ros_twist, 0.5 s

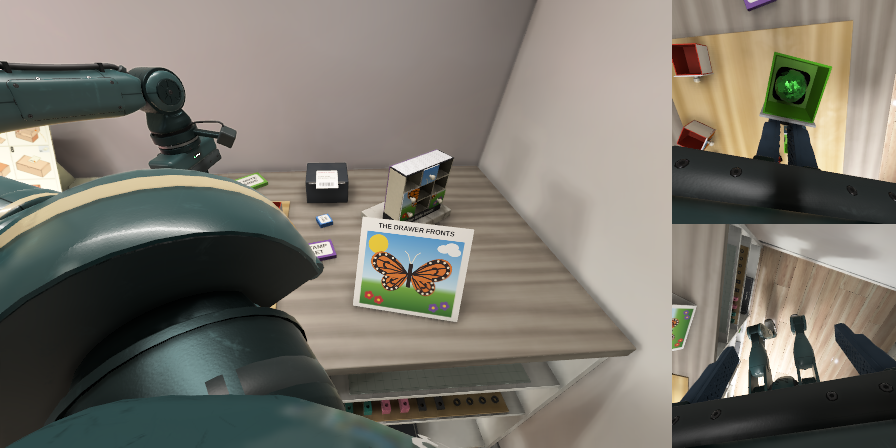R 403 -106 351, 0 0 -100, 0 -100 0, 110. L 118 577 170, 7 -8 -99, -76 -65 0, 10. Base. Head 57 40. Camera 76 71 504, 42 64 -65, 84 -55 0

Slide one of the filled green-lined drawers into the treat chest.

right_twist: {linear: {x: 0.000, y: 0.000, z: 0.000}, angular: {x: 0.00, y: 0.00, z: 0.00}}
right_gripper: {position: 0.110}
left_twist: {linear: {x: 0.186, y: -0.097, z: 0.087}, angular: {x: -0.01, y: 0.01, z: 0.69}}
left_gripper: {position: 0.000}
cmd_vel: {linear: {x: 0.000, y: 0.000}, angular: {z: 0.000}}
head: {pan: 0.00, tilt: 0.00}
